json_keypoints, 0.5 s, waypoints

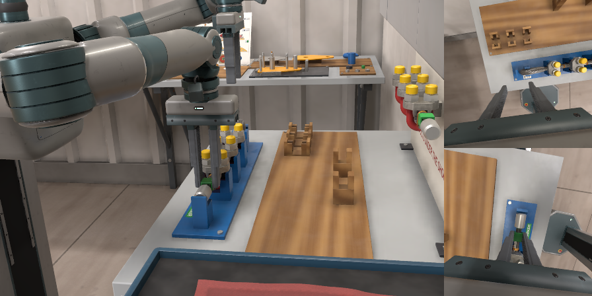R 528 -137 68, 0 0 -100, -100 -6 0, 22. L 486 271 191, 0 0 -100, 6 -100 0, 60. Camera 818 -1006 447, -27 91 -33, 96 26 -6
{"right": {"points": [528.4, -137.0, 188.0, 549.1, -136.2, 67.9, 507.0, -138.7, 68.1]}, "left": {"points": [486.2, 271.1, 310.5, 488.7, 230.8, 190.6, 484.2, 310.8, 190.4]}}

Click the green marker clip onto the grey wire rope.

{"right": {"points": [528.7, -137.2, 190.2, 555.2, -136.0, 70.1, 501.2, -139.3, 70.4]}, "left": {"points": [486.1, 271.1, 310.3, 488.6, 230.8, 190.4, 484.1, 310.8, 190.2]}}
